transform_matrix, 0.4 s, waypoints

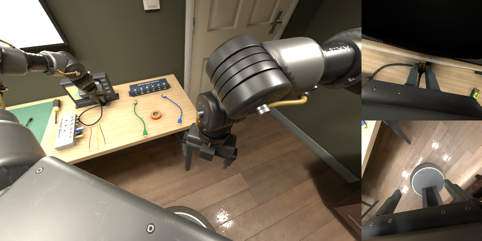R 315 23 931, 0 0 -100, 0 -100 0, 110. L 514 683 791, 29 26 -92, 67 -74 0, 19. Camera 121 27 1314, 61 23 -76, 36 -93 0
right matrix: 1.000 0.000 0.001 0.315 0.000 -1.000 0.001 0.023 0.001 -0.001 -1.000 0.931; gripper: 0.110
left matrix: 0.687 0.667 0.287 0.514 0.615 -0.745 0.259 0.683 0.386 -0.002 -0.922 0.791; gripper: 0.019

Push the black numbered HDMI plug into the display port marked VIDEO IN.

right matrix: 1.000 -0.001 0.000 0.316 -0.001 -1.000 0.000 0.023 0.000 0.000 -1.000 0.931
left matrix: 0.683 0.669 0.292 0.524 0.614 -0.743 0.265 0.691 0.394 -0.002 -0.919 0.792; gripper: 0.000
